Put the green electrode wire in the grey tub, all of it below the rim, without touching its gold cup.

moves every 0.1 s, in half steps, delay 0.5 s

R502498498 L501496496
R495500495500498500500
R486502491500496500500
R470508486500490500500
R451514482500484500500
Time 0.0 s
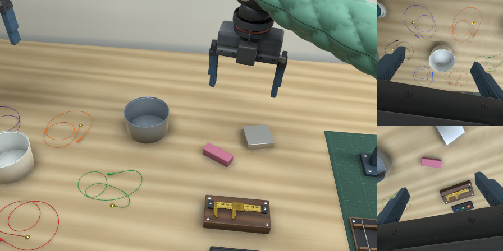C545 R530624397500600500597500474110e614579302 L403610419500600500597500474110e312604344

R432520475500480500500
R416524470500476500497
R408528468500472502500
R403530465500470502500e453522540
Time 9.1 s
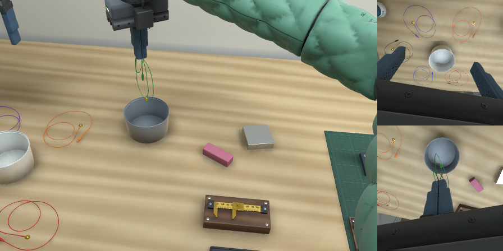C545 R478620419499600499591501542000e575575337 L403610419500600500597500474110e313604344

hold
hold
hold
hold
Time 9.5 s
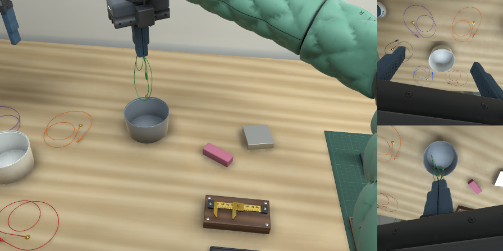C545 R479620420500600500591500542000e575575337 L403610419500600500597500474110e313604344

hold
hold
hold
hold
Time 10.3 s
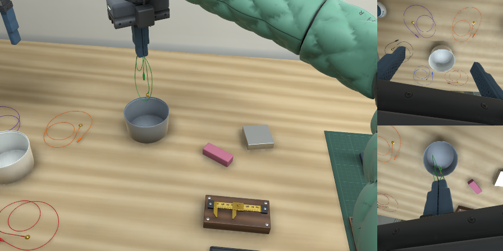C545 R479620420500600500591500542000e575575337 L403610419500600500597500474110e313604344

hold
hold
hold
hold
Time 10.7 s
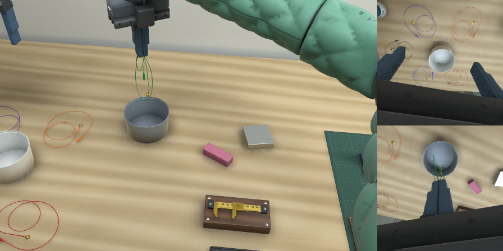C545 R479620420500600500591500542000e575575337 L403610419500600500597500474110e313604344

hold
hold
hold
hold
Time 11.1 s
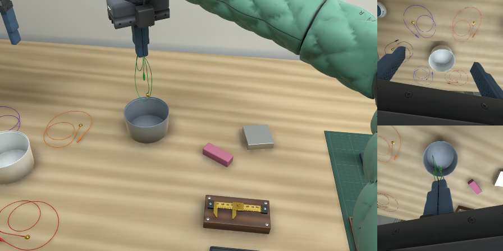C545 R479620420500600500591500542000e575575337 L403610419500600500597500474110e313604344

hold
hold
hold
hold
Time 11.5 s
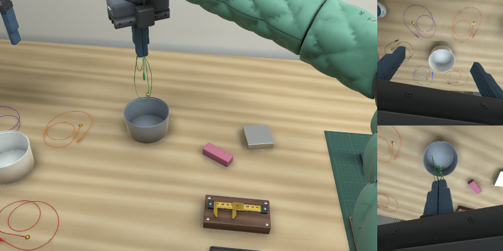C545 R479620420500600500591500542000e575575337 L403610419500600500597500474110e313604344

hold
hold
hold
hold
hold
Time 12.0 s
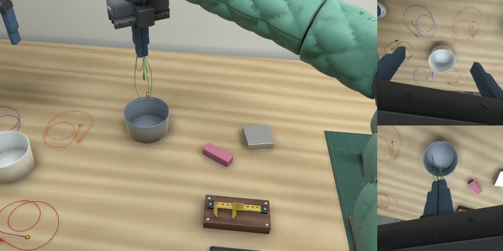C545 R479620420500600500591500542000e575575337 L403610419500600500597500474110e313604344

hold
hold
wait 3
R502514498
R502534498
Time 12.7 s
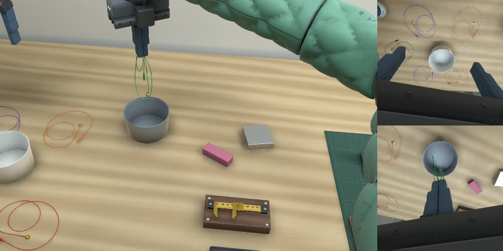C545 R479620420500600500591500542000e575575337 L403610419500600500597500474110e313604344

R501556496
R501566496
R499572496e482534500
R499566496500496500500
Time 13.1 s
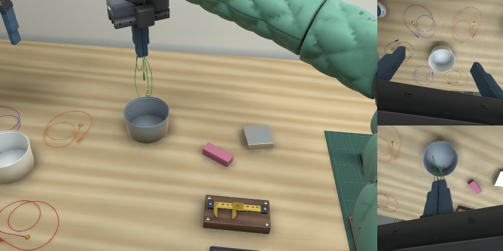C545 R479621420500600500591500542000e575575337 L403610419500600500597500474110e313604344

R502548498500478500500
R502538498500456500500
R502530498502428500500
R501532496502406500500e488496509
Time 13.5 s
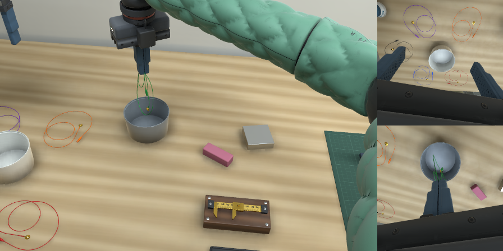C545 R478634420500600500591500542000e574581336 L403610419500600500597500474110e313604344

R502532498500396500500e488492509
R502532498500394500500e486496509
R502530498500394500500e485500507
R502530498500396500500e484498510
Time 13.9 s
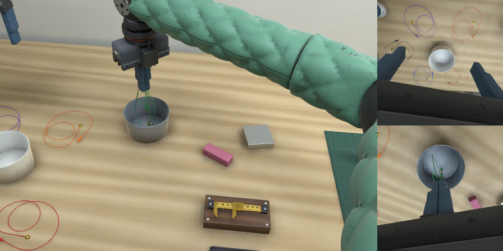C545 R478645420500600500573500568000e573585335 L403610419500600500597500474110e313604344

R502530498500394500500e482498510
R502530498500394500500e483502508
R502532498500394502500e483502508
R501532496500396502500e483502508
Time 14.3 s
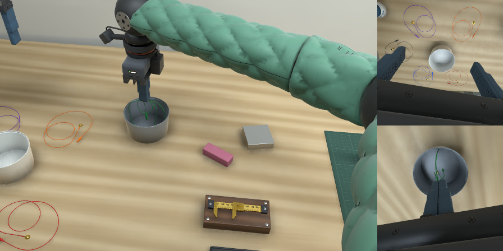C545 R478653420500600500506500600000e573583336 L403610419500600500597500474110e313604345

R499532496500394500500e479504508
R499530496502398500500e479506508
R500524498502418500500e483506506
R504514497500442500500e481506508
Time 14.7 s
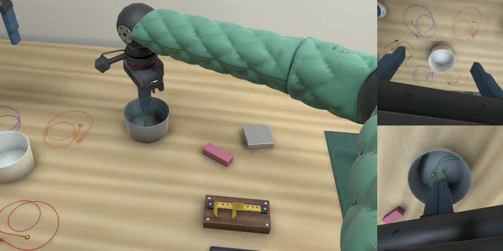C545 R478660420500600500434500575000e572581337 L403610419500600500597500474110e313604345

R502506498500468500500
hold
hold
hold
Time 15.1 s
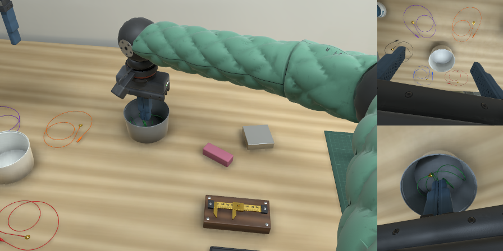C545 R478667420500600500401500513000e571581338 L403610419500600500597500474110e313604345

hold
hold
hold
hold
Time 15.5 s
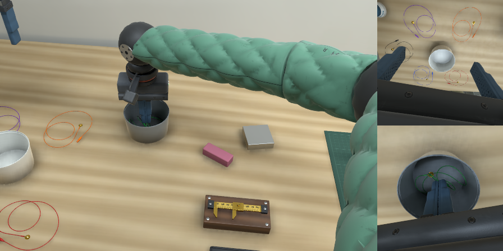C545 R478668420500600500400500499000e570581338 L403610419500600500597500474110e313604345

hold
hold
R502496498500498500500
hold
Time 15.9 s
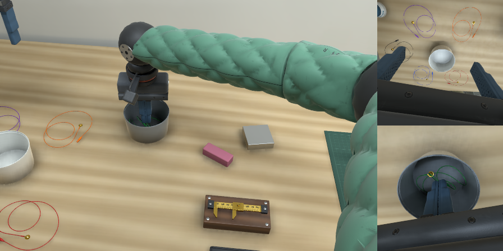C545 R478668420500600500400500499000e570581338 L403610419500600500597500474110e313604345

hold
hold
hold
hold
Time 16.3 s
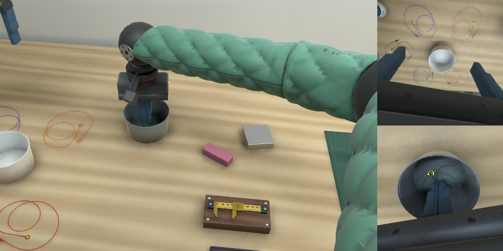C545 R478668420500600500400500499000e570581338 L403610419500600500597500474110e313604345

hold
hold
hold
R502498498500500502522
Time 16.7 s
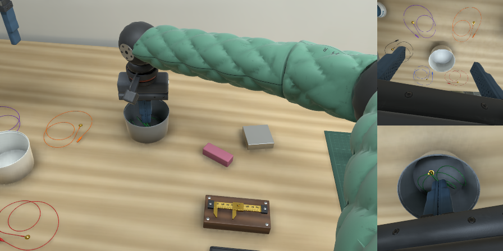C545 R478668420500600500400500499000e570581338 L403610419500600500597500474110e313604345

hold
R502498498500500500500
hold
R501490496
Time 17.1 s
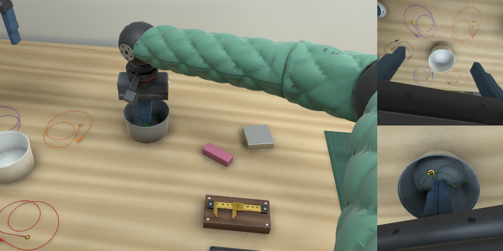C545 R478668420500600500400500499000e570581338 L403610419500600500597500474110e313604345

R501482496
R502466498
R502448498
R502428498500500500509
